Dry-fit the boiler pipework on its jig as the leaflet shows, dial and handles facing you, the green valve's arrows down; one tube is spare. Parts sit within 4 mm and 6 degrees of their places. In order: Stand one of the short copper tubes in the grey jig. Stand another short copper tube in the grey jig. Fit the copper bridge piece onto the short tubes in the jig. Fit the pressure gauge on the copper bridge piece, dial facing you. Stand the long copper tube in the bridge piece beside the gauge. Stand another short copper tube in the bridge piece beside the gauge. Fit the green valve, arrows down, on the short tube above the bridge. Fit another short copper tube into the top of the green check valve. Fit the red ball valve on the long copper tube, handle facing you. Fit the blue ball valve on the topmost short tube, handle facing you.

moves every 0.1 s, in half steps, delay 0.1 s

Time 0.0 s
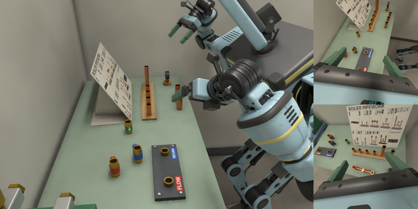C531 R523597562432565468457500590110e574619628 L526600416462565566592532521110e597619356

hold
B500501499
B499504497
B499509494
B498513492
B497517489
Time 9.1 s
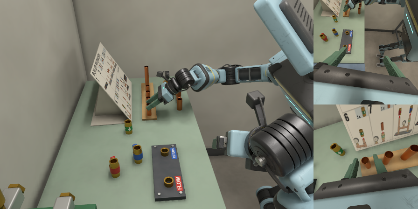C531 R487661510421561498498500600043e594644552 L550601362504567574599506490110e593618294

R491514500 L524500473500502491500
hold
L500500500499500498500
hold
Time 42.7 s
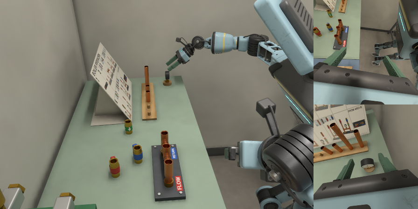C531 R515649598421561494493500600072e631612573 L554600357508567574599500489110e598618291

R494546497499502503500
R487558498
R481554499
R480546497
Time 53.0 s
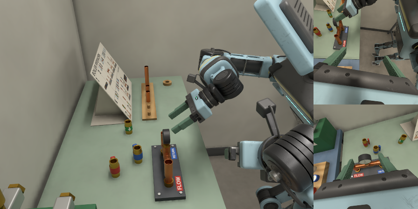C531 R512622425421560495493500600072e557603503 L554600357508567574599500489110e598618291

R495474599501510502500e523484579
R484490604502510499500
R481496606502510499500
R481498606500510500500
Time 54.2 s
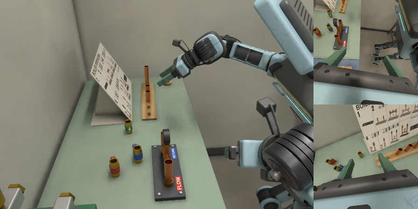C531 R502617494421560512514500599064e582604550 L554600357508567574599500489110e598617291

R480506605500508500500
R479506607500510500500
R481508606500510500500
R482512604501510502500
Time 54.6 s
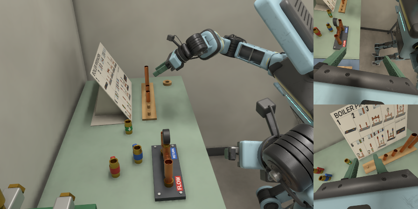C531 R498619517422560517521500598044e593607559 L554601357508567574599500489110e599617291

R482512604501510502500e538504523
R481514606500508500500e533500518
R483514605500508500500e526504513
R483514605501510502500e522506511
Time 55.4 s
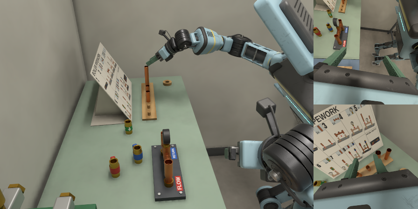C531 R490625563425560528535500594044e605610566 L554600357508567574599500489110e598618291

R491524555
R494522531
R498514513
R500504504
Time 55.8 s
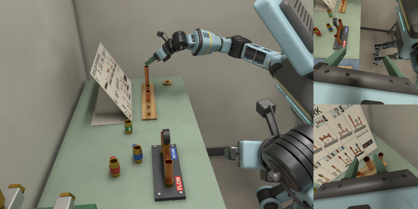C531 R488630574425560530537500593044e605611566 L554601357508567574599500489110e598618291

R500500500
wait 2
R491522500501500502500
R483542502
R481554506501500502500
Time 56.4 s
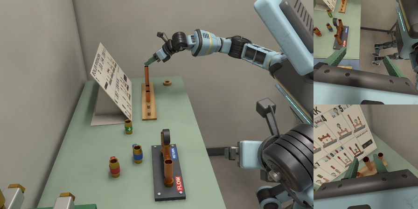C531 R487632574425559530537500593044e605612566 L554600357508567574599500489110e598618291

R479552507
R483542507
R489528504
R495514503
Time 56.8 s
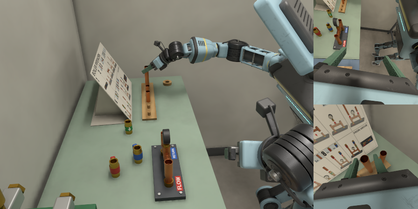C531 R483643575425558530537500593044e602616564 L554600357508567574599500489110e598618291

hold
hold
R500500500500500500460
R500500500500500500460
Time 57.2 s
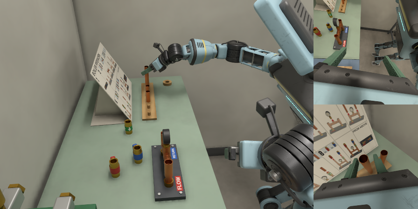C531 R483645576425558530537500593044e601616564 L554600357508567574599500489110e598618291

R500500500500500500463
hold
hold
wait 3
R500472500
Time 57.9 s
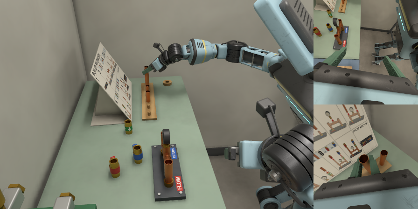C531 R482645576425558530537500593021e601616564 L554600357508567574599500489110e598618291

R500442500e496474500
R501418493
R505404484
R508410457500494500500
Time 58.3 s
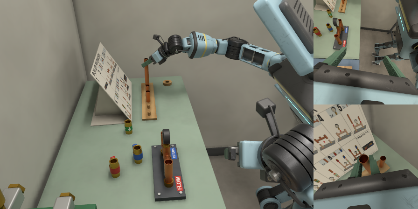C531 R483631575425558530537500593021e601612564 L554600357508567574599500489110e598618291

R514426431500490500500
R518450408500486500500
R520472395500482500500
R522484390500482500500
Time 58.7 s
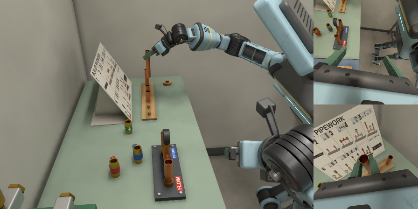C531 R486617558422558524529500596021e600608564 L554600357508567574599500489110e598618291

R523488389500482500500e494492497
R523488387500482500500e490490494
R523488389499482498500e484490491
R522490390499482498500e480492488
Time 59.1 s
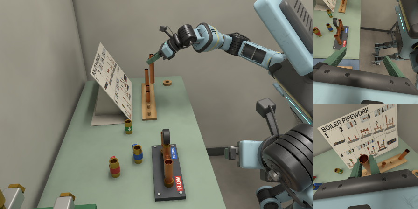C531 R491614534420558513516499599021e600607563 L554600357508567574599500489110e598618291

R523488389498482501500
R524488386498482501500
R523490389500484500500
R523492389500484500500
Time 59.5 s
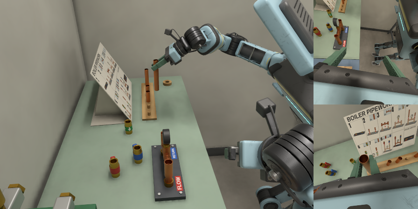C531 R496612509419558502503500600021e594606560 L554600357508567574599500489110e598618291

R522492390500482500500e460486469
R523492389499482498500e457484464
R525492388499482498500e455488459
R525496388500482500500e456486458
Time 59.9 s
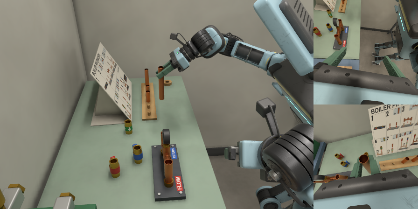C531 R502610485419559492490500599021e585603553 L554600358508567574599500489110e598618291

R523496389500482500500
R523496389500482500500
R523498389500482500500
R523498389500484500500e455488438
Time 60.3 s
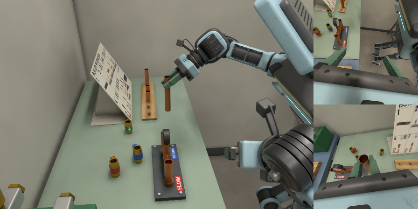C531 R507609460421559481477500597021e575601542 L554601357508567574599500489110e598618291

R525498388498484501500e460486435
R526500390498482501500e463488429
R524504391500482500500e465492428
R523504389500482500500e467492420
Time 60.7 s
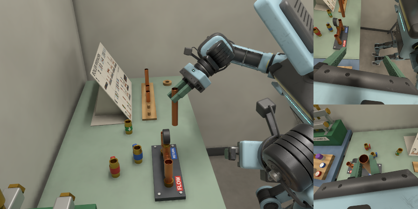C531 R512610435424559471464500593021e566598527 L554601357508567574599500489110e598618291

R525502388500482500500e472492420
R526504390500482500500e476496419
R527504392498482501500e481498419
R524506398498482501500e486498425
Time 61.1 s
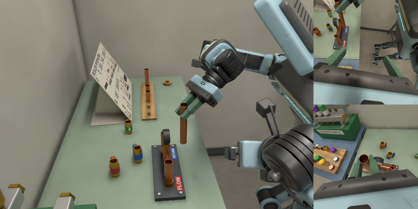C531 R518610411429559461452500588021e559597510 L554601357508567574599500489110e598618291

R521508406500482500500
R517516431500488500500
R511522458
R504516482
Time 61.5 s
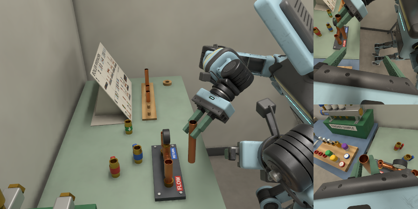C531 R522613393433559454443500582021e557597495 L554601357508567574599500489110e598618291

R502506495
hold
hold
R500500500
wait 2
R476500511
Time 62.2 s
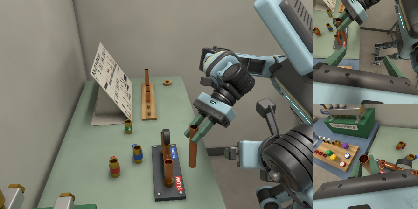C531 R522615391433558454443500582021e557598493 L554600357508567574599500489110e598618291

R451502522
R435502531
R431504533
R445508528
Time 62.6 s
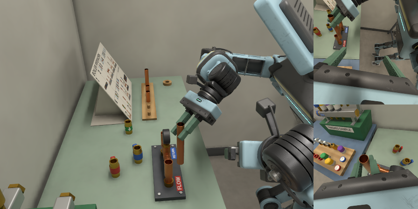C531 R511615396433559454443500582021e557600496 L554601357508567574599500489110e598618291

R464514518
R482510508
hold
hold
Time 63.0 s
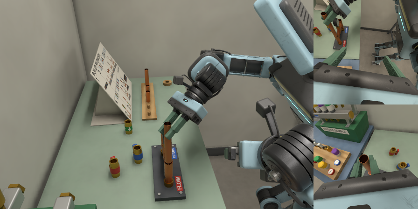C531 R504617400433558454443500582021e557603499 L554601357508567574599500489110e598618291

hold
R501502502
R503506501
R502510499
R500510500e500496500
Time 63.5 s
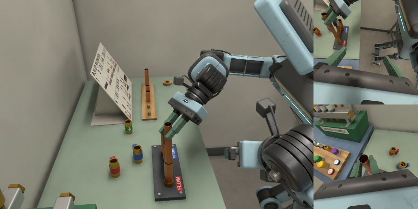C531 R505618400433558454443500582021e557603499 L554600357508567574599500489110e598618291

R500510500
R500510500
R500510500499500498500
R500510500
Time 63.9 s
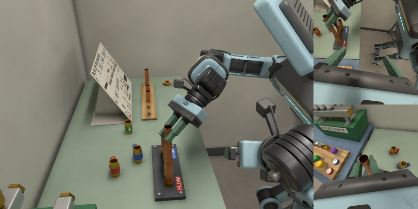C531 R505621400433559454443500582021e557603500 L554600357508567574599500489110e598618291

R502510499
R502510499
R502510499
R502510499
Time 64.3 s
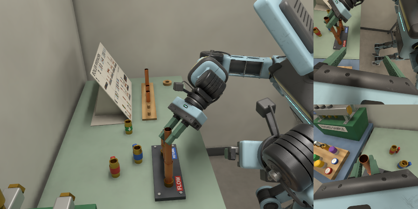C531 R505623400433559454443500582021e556604500 L554600357508567574599500489110e598618291

R502510499
R500506500
hold
hold
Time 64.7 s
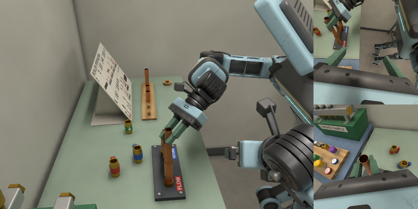C531 R505623400433558454443500582021e556605500 L554600357508567574599500489110e598618291

R500500500500500500500
hold
hold
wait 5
R500500500500500500523
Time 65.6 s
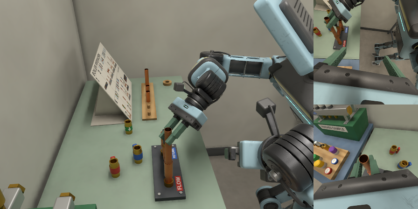C531 R505623400433558454443500582021e556605500 L554600357508567574599500489110e598618291

hold
hold
hold
R503496501
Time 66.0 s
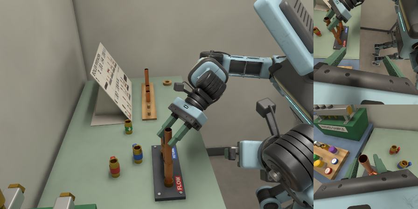C531 R505623400433558454443500582044e556605500 L554600357508567574599500489110e598618291

R511478508501500497500
R521456518
R532438533
R539436550500502500500
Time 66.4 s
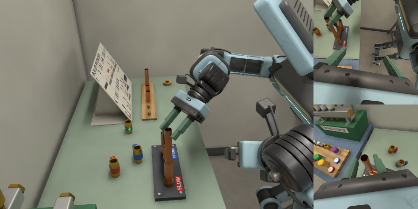C531 R508616403434559454443500582044e557602502 L554601357508567574599500489110e598618291

R538458577500508500500
R534486595502512499500e524488581
R530508604502514499500e528498585
R525518607501514497500e533510589
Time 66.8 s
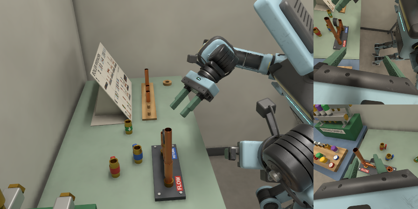C531 R516609420431559459449500586044e561597515 L554600357508567574599500489110e598618291

R521522609501514497500e540516585
R519524608502514499500e546518589
R516526608502514499500e551518581
R512526610501514497500e559522582
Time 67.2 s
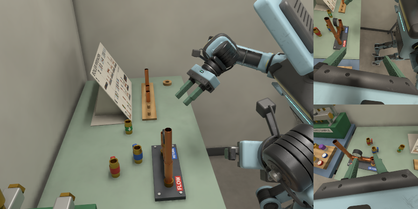C531 R521613444427560466458500591044e569600534 L554600357508567574599500489110e598618291

R507528608501514497500e564524579
R503528610501514497500e572524577
R500526607502516499500e575518570
R494528606500514500500e577514558
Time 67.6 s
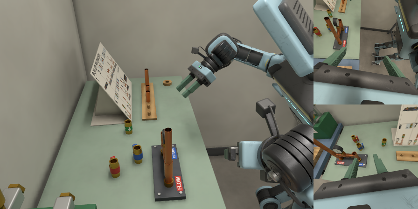C531 R522619468425561474468500595044e584605552 L554600357508567574599500489110e598618291

R487534605502514499500
R481536606501514497500
R472534602499514498500
R466536601500514500500
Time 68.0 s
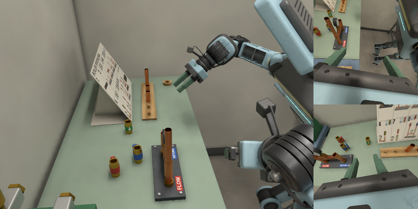C531 R519626491423561483478500598044e600609564 L554601357508567574599500489110e599618291

R459538596502514499500
R451538593502514499500
R448538588500514500500
R446540589500514500500
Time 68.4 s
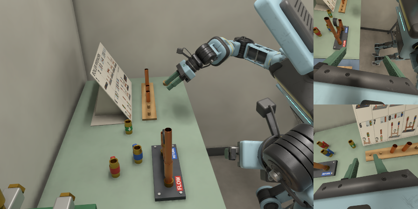C531 R509635512422562491488500599044e609612568 L554600357508567574599500489110e598618291

R446540589500514500500e500504500
R447540586500514500500e495502498
R449540583502514499500
R454540571501512497500
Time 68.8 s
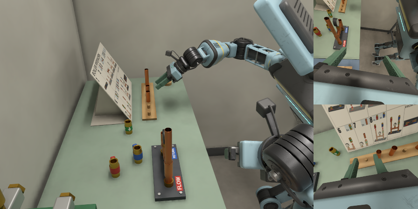C531 R497644532422562499499500600044e610614568 L554601357508567574599500489110e598618291

R468538550
R482532530
R493520513
hold
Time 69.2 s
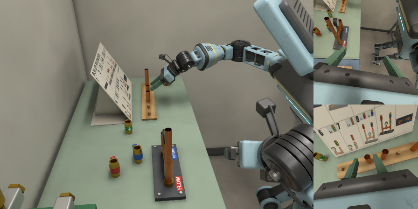C531 R491651542423563502503500600044e607616567 L554600357508567574599500489110e598618291

hold
hold
hold
R485514501499500503500
R472530504500500504500
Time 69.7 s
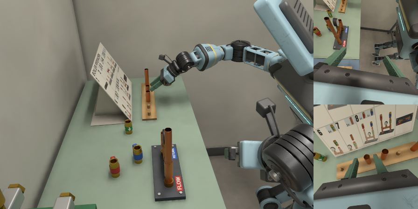C531 R491652542422563502503500600044e607616567 L554600357508567574599500489110e598618291

R470542503499500503500
R473542501
R479534500
R487524501
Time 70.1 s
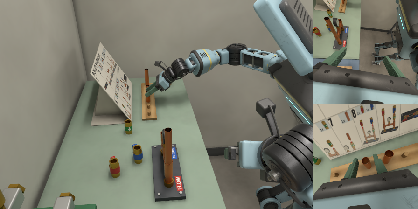C531 R485661542421562502503500600044e602620564 L554601357508567574599500489110e598618291

R494512501
hold
R500500500
R500500500500500500460
R500500500500500500460
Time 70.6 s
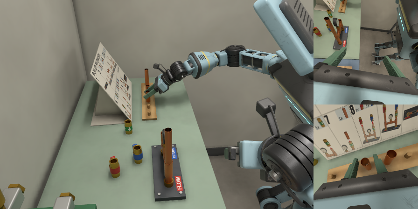C531 R483663542421561502503500600044e601621563 L554600357508567574599500489110e598618291

R500500500500500500460
R500500500500500500472
hold
hold
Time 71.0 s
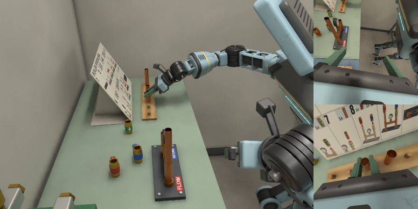C531 R483663542421561502503500600021e601621563 L554600357508567574599500489110e598618291

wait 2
R501474497
R501450490
R507442459500494500500e496478500
R513450424500488500500e492480498
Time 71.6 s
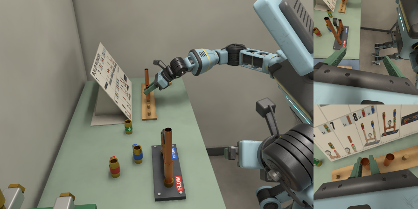C531 R484656541421561502502500600021e601620564 L554600358508567574599500489110e598618291

R515456407500486500500e488486495
R516462400500484500500
R518464399500482500500
R518464399500482500500
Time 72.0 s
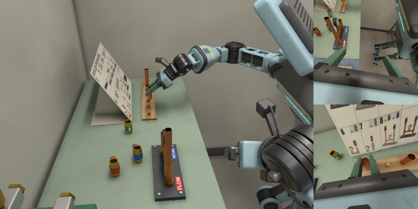C531 R487647520421561493491500600021e598617562 L554601357508567574599500489110e598618291

R516466396500484500500
R516468396500484500500e465488478
R517472397500484500500e464486476
R518472396500482500500e462490473
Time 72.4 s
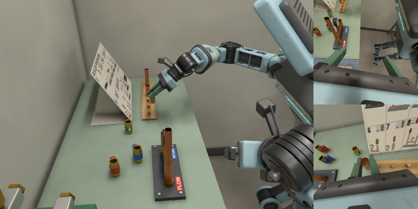C531 R491639498423561483479500598021e592615558 L554600357508567574599500489110e598618291

R518476396499482498500e459492468
R519478394499482498500e457492464
R519482394500482500500e454494457
R519484394500484500500e454494454
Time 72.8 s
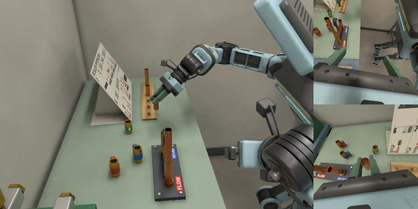C531 R495634474426562473466500594021e583613551 L554601357508567574599500489110e598618291

R517486395500484500500e454494450
R519490394500482500500e455494447
R519496398500480500500e460496449
R516498409498482501500e468498454
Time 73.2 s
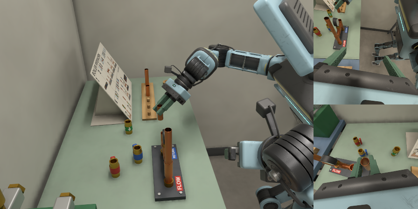C531 R499632451430562464454500589021e573612540 L554601357508567574599500489110e598618291

R511508432498488501500
R506518458
R504512482
R502506495
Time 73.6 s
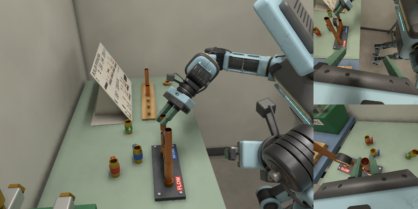C531 R501634438433561459448500585021e567612532 L554601357508567574599500489110e598618291

hold
R500500500
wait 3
R500502500
R502504499
